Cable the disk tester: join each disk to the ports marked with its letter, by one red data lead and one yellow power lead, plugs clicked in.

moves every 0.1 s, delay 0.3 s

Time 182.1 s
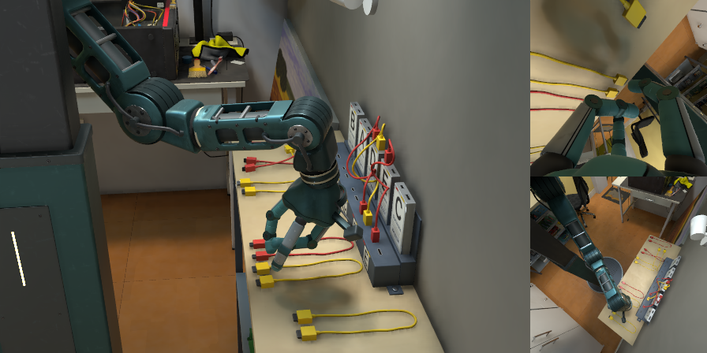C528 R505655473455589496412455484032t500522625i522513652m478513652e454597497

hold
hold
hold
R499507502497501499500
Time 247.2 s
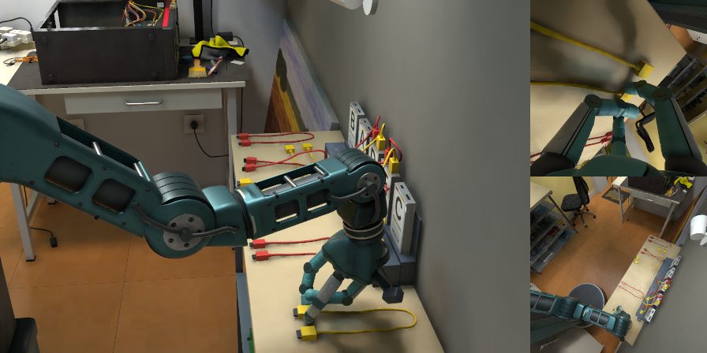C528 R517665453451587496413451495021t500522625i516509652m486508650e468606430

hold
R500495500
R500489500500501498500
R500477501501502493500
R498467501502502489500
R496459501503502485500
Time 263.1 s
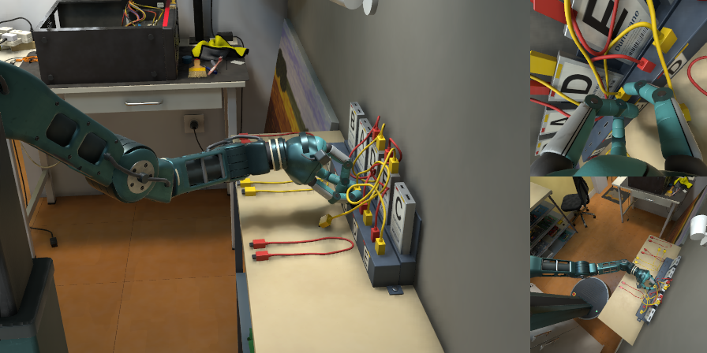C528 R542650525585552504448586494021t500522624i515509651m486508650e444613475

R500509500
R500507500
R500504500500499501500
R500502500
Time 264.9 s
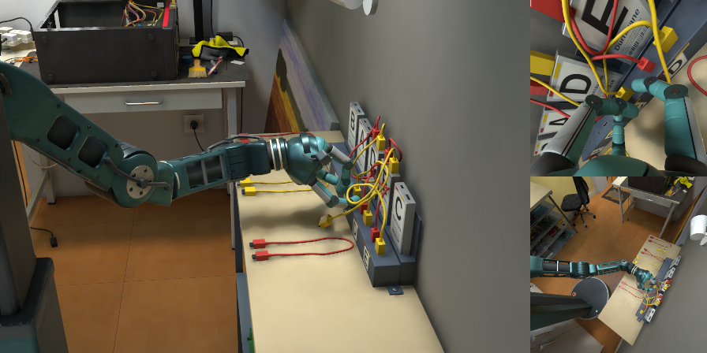C528 R541650525585553505448585494039t500522625i527516650m474515649e443614473

hold
hold
R498499499
R495498499
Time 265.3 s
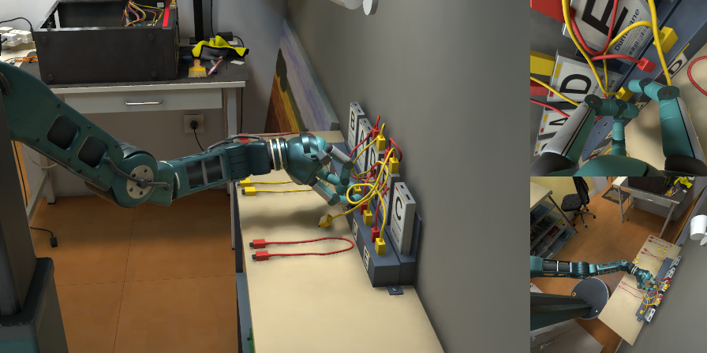C528 R542650525585553505448585494033t500522624i523513653m477513652e443614473

R490496498502502503500
R486494497504503507500
R483493495507504511500
R482494494508504513500
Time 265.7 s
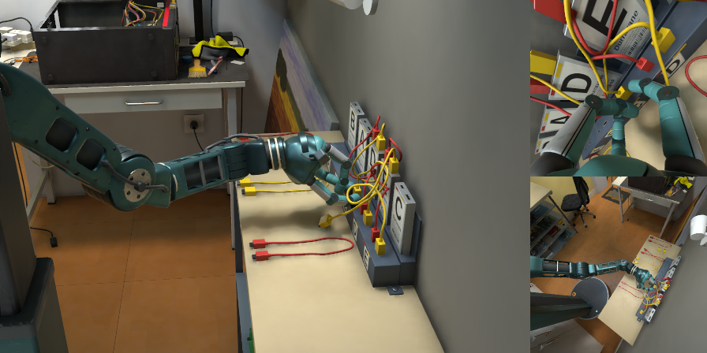C528 R540649525585553505447585494032t500522624i522513653m478513652e442615473

R482496493509504514500
R482498492509505515500
R482499490509505515500
R482501489508505514500
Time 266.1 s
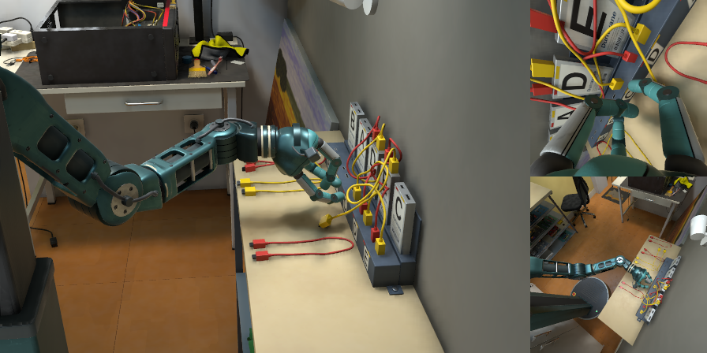C528 R533647523576565506435575506032t500522625i522513653m478513652e437619469

R484505488508505514500
R487508488509504515500
R494512489509504515500
R501515491509505514500
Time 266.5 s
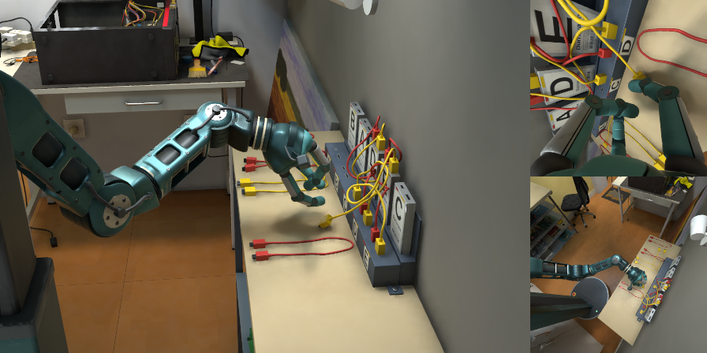C528 R525647519561578511422559520032t500522624i522513653m478513652e435622466

R507515494508505514500
R509512496508504514500
R508507498506503511500
R505503499504502506500
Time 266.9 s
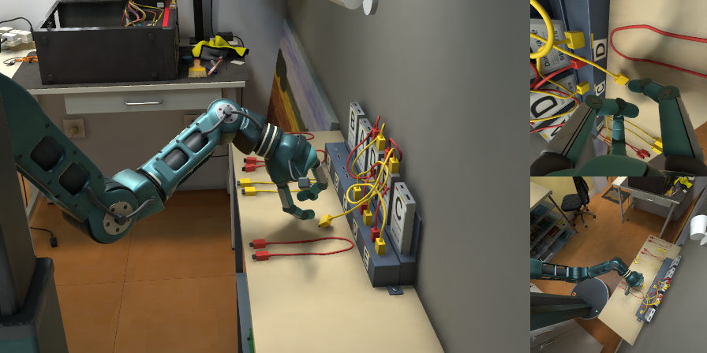C528 R522653515545587519413538532032t500522625i522513653m478513652e436623463

hold
R500500500500501501500
hold
R500500500500500500500
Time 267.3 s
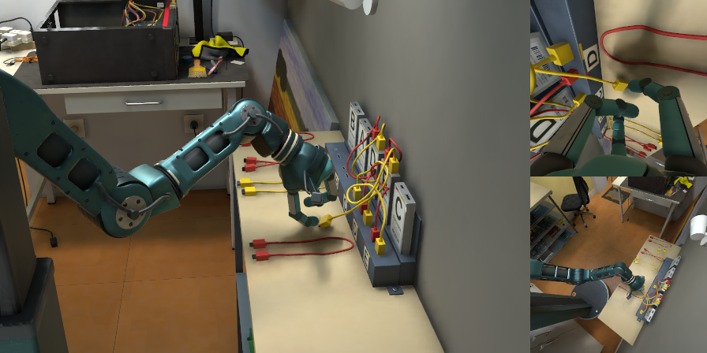C528 R525656514534591525410523538032t500522624i522513653m478513652e441620463

R501501500
R505505500499502501500
R509508500498503502500
R509509500
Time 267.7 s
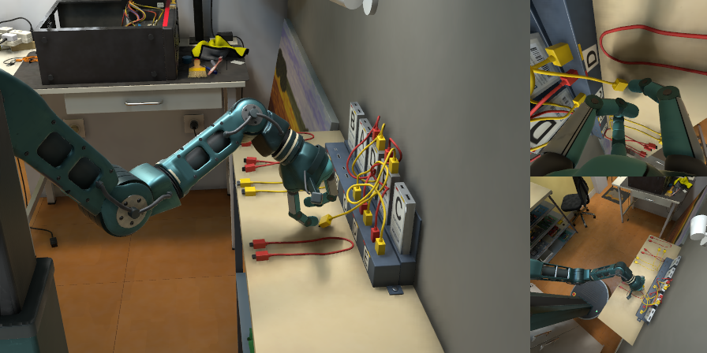C528 R525656514533591524410523538032t500522625i522513653m478513652e442620463

R508507500
R505505500
R503503500
hold
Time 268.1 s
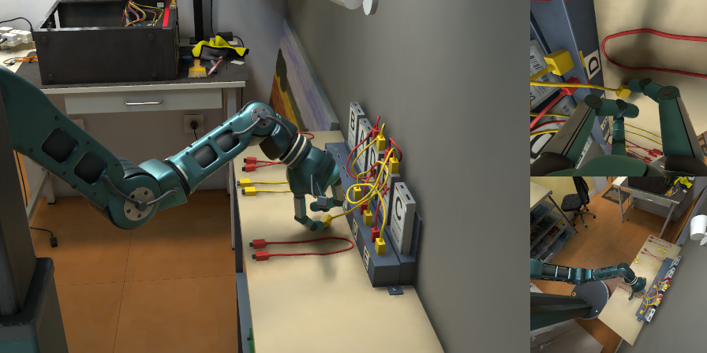C528 R528659514532592522411522540032t500522624i522513653m478513652e444618465

hold
hold
Ri487492499m514492498
Ri479488490m521488490
Ri478487488m521488488
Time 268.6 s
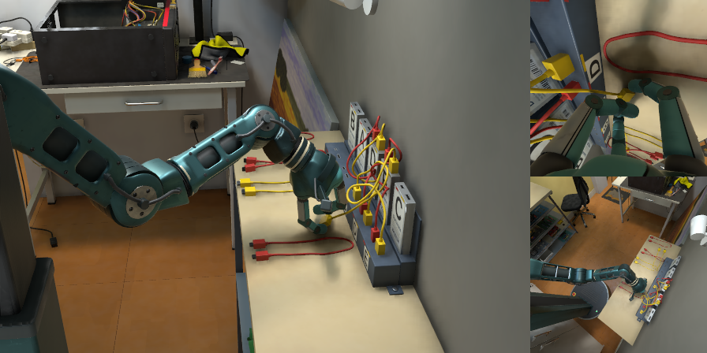C528 R529660514532592522411522540032t500522624i522513653m478513652e445617465

Ri478487486m522487486
Ri478487486m522488486
hold
Rm521488486
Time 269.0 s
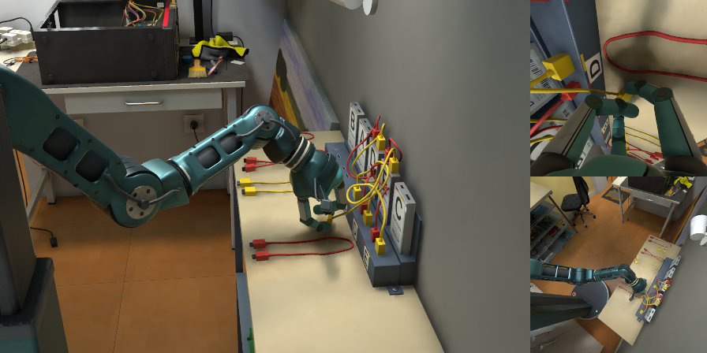C528 R529660514532592522411522540022t500522625i516509652m485509651e445617465

hold
hold
hold
R500494499
R498488497499500498500
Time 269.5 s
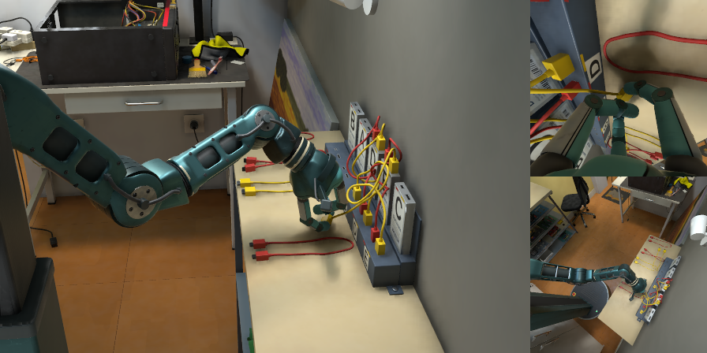C528 R529660514532592522411522540022t500522624i516509652m485508651e445617465

R496478491497498494500
R494471483494496489500
R495467475493495486500
R499467471492495486500
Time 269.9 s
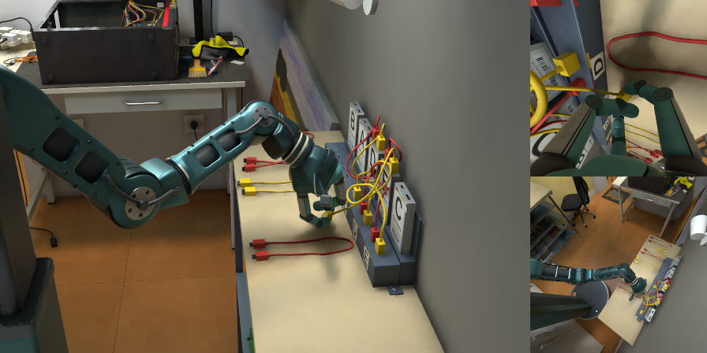C528 R529657513534592521411524540022t500522624i516509652m485508651e445618465

R506466469492495486500
R512467470492495485500
R518469471492495485500
R522471474492495485500
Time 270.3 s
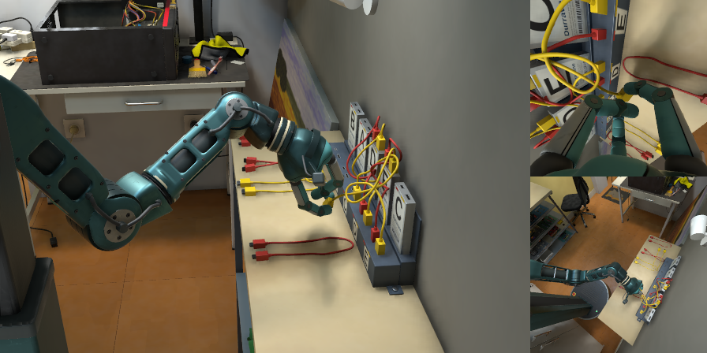C528 R528643502550585515415544530021t500522625i516509652m485508651e438623459

R526472476493495485500
R528474478493495485500
R530477481492495485500
R530481484492495485500
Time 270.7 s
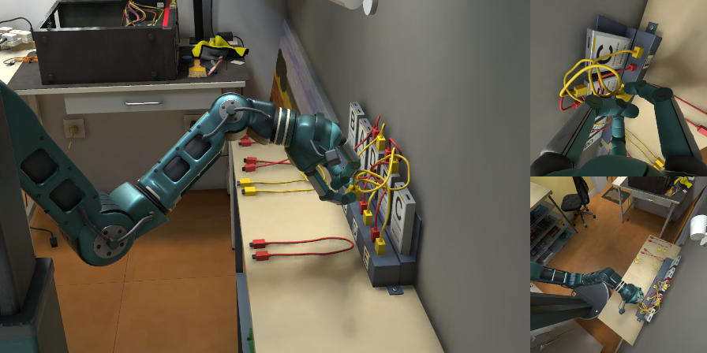C528 R536629490566574510425564517021t500522624i516509652m485508651e436626453

R527488487492495485500
R522495491493495486500
R515501496495496490500
R508504499497498494500
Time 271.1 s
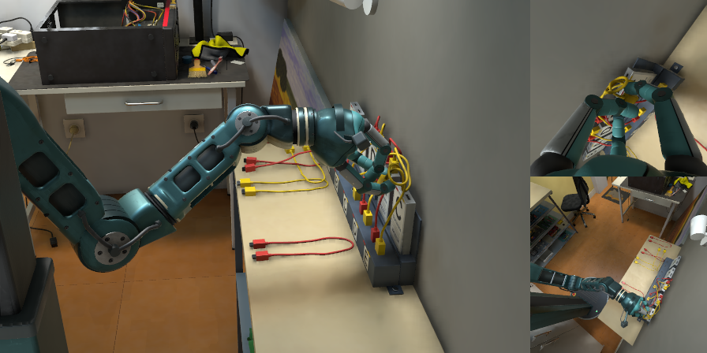C528 R549620482580560507440580504021t500522625i516509652m485508651e439626450

R503504500
hold
hold
R500502501496499500500
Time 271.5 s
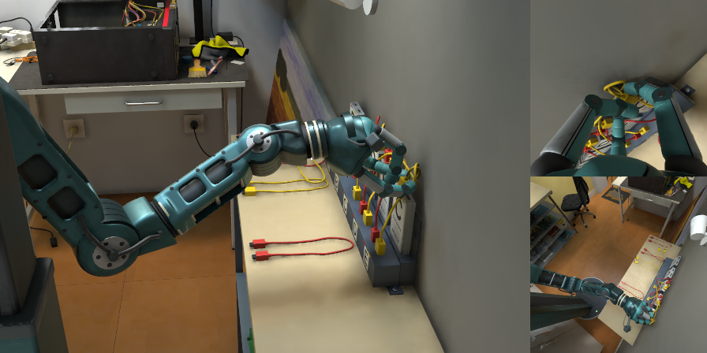C528 R555620481586550507450587495021t500522624i516509652m485508651e440626448

R500502502492499501500
R499503503490499501500
R499503503490499501500
R500504502494499501500
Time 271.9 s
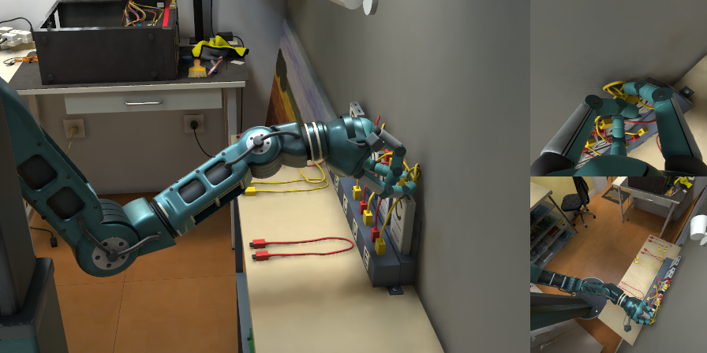C528 R555620481586550506451587492021t500522625i516509652m485508651e440626447

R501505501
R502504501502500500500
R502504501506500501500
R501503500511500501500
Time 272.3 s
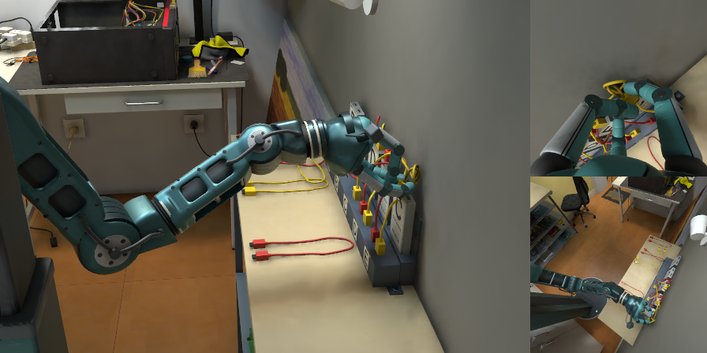C528 R554621481586552501449584482021t500522624i516509652m486508651e440626448

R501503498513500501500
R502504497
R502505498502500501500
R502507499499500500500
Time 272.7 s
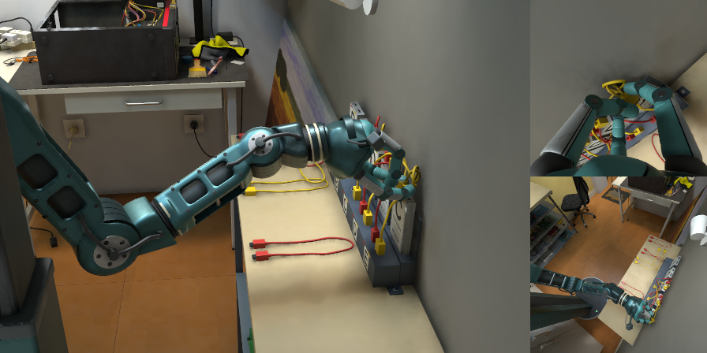C528 R555622482585552507449585490021t500522624i516509652m486508650e440626448

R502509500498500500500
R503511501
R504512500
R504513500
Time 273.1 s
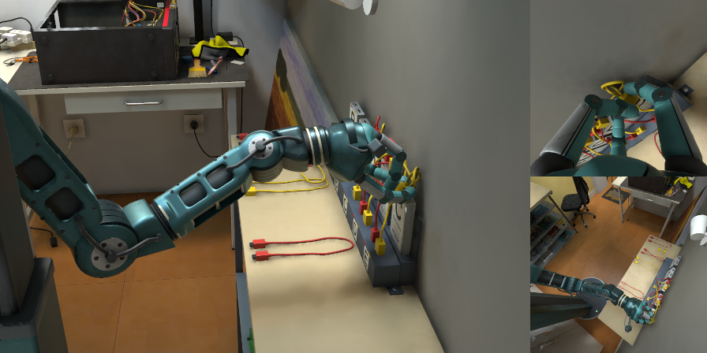C528 R555623481585551509449586493021t500522625i515509651m486508650e440626447

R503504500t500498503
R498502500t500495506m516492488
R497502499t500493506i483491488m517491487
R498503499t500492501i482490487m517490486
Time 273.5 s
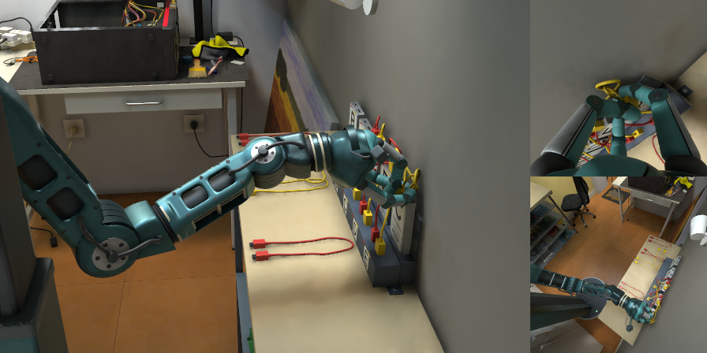C528 R556626481585552508449585492012t500525620i508505648m492505647e440626447

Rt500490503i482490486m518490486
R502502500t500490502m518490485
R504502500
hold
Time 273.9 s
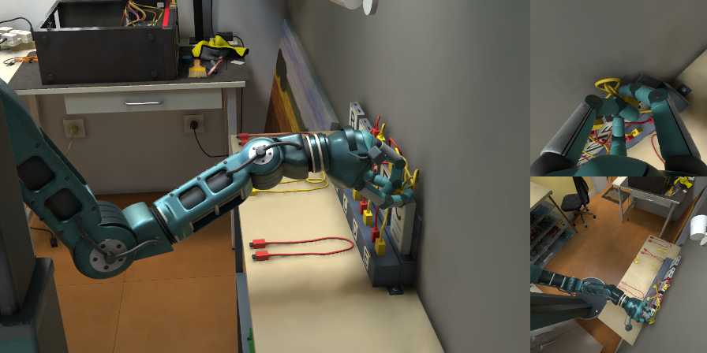C528 R555626481585552508449586492009t500520619i508505648m492504647e439627447

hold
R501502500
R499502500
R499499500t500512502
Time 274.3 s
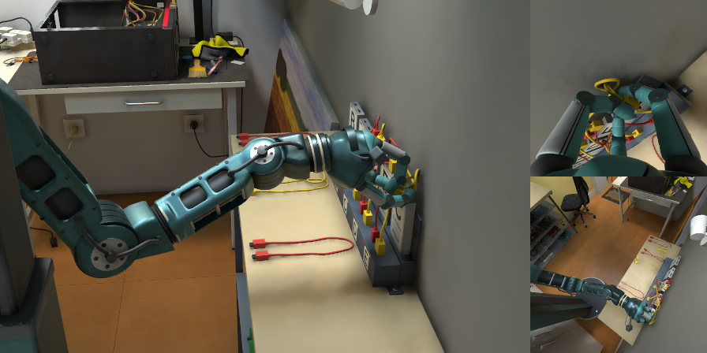C528 R555626481585552508449585492004t500513618i508505647m492504646e440626447

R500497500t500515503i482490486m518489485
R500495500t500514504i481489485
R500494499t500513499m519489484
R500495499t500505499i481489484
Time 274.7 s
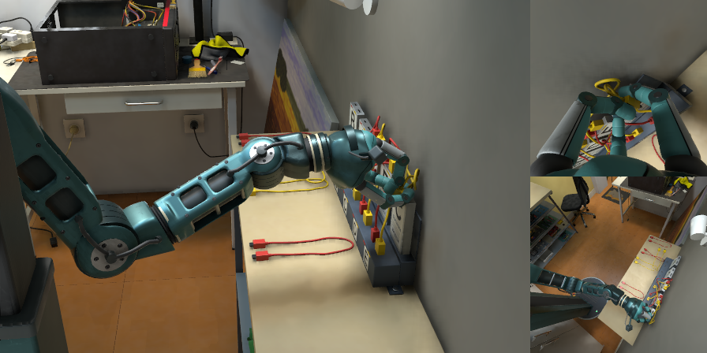C528 R555626481585552508449585492006t500516619i508505647m492504646e439626447

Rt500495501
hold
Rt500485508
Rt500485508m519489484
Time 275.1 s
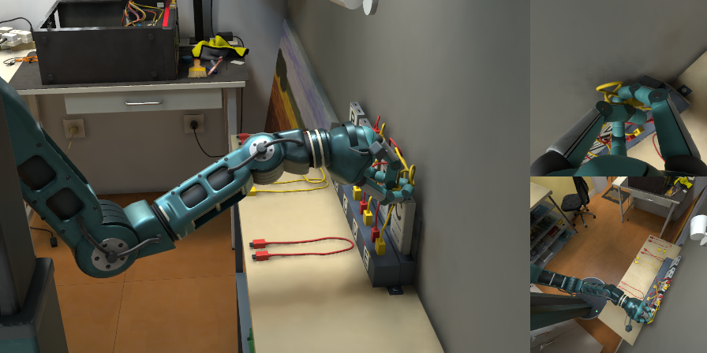C528 R555624481585552508448585492017t500534619i507504647m493504646e440626447

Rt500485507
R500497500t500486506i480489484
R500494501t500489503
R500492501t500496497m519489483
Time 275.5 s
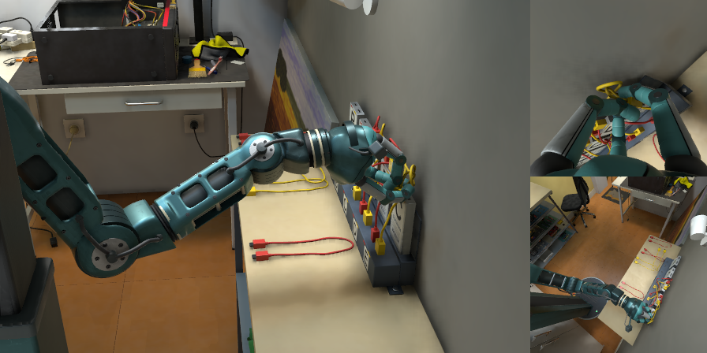C528 R555624481585552508448585492009t500521620i508504647m493504646e440626447

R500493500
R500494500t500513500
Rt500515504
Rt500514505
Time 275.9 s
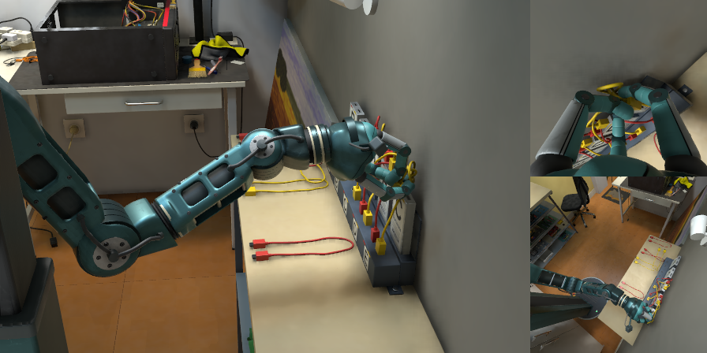C528 R555622481585552508448585492003t500512618i507504647m493504645e440626447

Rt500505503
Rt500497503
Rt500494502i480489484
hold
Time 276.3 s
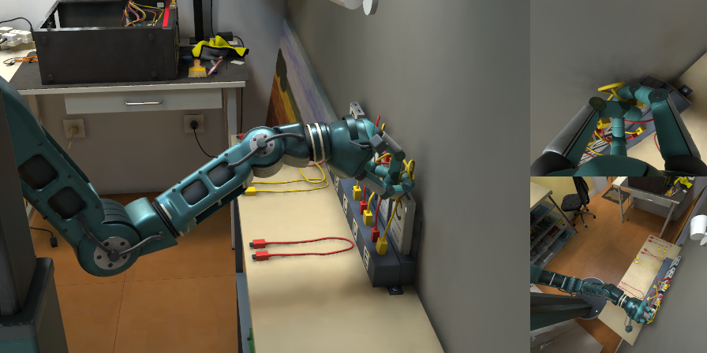C528 R555622481585552508448585492013t500528622i507504647m493504645e440626447

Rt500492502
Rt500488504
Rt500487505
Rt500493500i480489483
